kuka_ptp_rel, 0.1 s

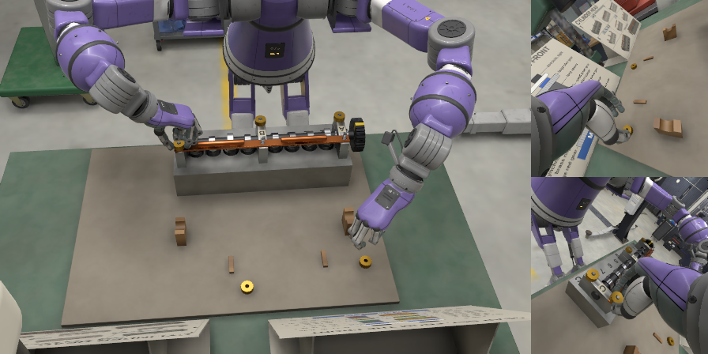R joints 141 66 -112 98 136 -82 -79, 426 -249 156, 0 0 -100, -29 96 0, 19, tips 15 30 124, 23 64 125, 6 63 124, -10 43 56. L joints 124 34 -105 66 118 -49 -29, 652 135 95, 0 -1 -100, -62 78 0, 35, tips 15 -22 124, 24 -72 125, 6 -72 125, -10 -41 66. Torso joints 429. Base. Camera 1261 -134 1001, -65 6 -76, 8 100 1

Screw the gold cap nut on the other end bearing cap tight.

R: GRIP(4.6)
R: SET_thumb({thumb_x -1.0, thumb_y 0.0, thumb_z 0.7})
L: PTP_REL {A1 -0.39, A2 -1.34, A3 -0.94, A4 -1.82, A5 -1.18, A6 1.24, A7 3.60}
